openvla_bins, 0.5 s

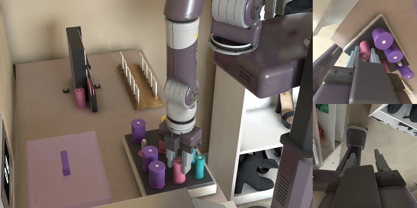R 381 -294 1411, 0 84 55, 69 -40 60, 56. L 58 153 1104, 1 83 56, -81 -33 48, 32. Base. Camera 1616, 0 -83 -56

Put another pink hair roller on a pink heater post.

128 128 128 128 128 128 152 128 130 130 128 128 128 132 128 128 128
